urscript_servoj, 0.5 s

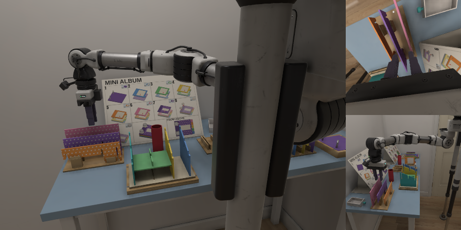R joints -24 98 -90 56 -83 94 -12, 650 522 156, -1 0 -100, 100 3 -1, 26. Torso joints 620. Base. Camera -126 257 443, 94 -4 -34, -6 -100 -5
servoj([-0.4114, 1.7070, -1.5746, 0.9724, -1.4442, 1.6424, -0.2107])
rq_move(195)
set_torso([0.620])
set_base([0.000, 0.000, 0.0000])

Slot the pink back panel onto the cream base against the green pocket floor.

servoj([-0.4775, 1.6949, -1.5842, 0.8471, -1.4634, 1.6291, -0.3863])
set_base([0.000, 0.000, -0.0002])
